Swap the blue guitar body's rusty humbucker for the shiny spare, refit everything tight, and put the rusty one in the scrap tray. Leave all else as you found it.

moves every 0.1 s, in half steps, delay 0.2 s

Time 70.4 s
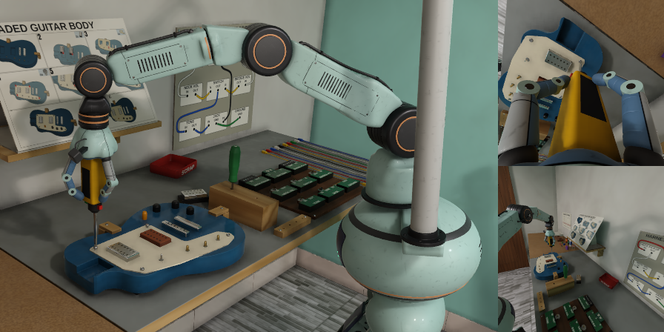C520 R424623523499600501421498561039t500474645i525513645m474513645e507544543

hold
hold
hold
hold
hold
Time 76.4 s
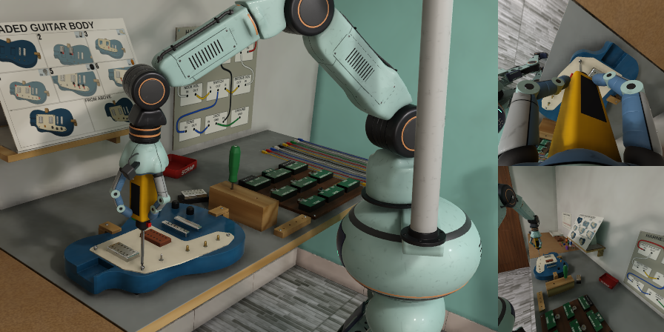C520 R453623506499600501421498562039t500474644i525513645m474513645e524522538

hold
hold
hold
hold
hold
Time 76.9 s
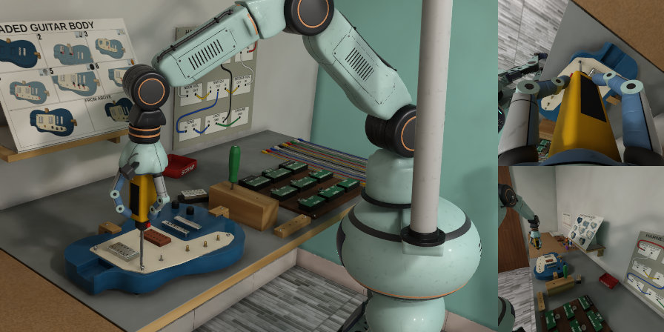C520 R453623505499600501421498561039t500474644i525513645m474512645e524522538

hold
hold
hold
R500510502
R502482502
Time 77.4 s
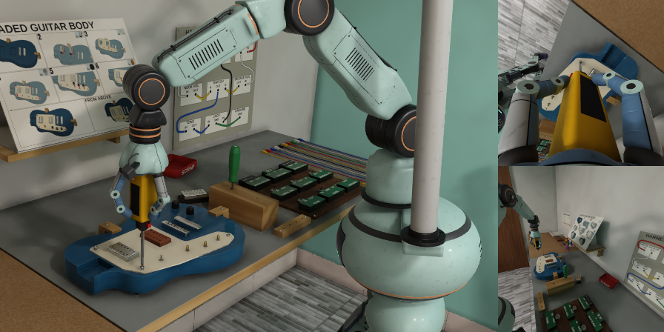C520 R453623505499600501421499561039t500474644i525513645m474513645e524522538

R513464512
R528456527
R548474550
R562492565
R569498572
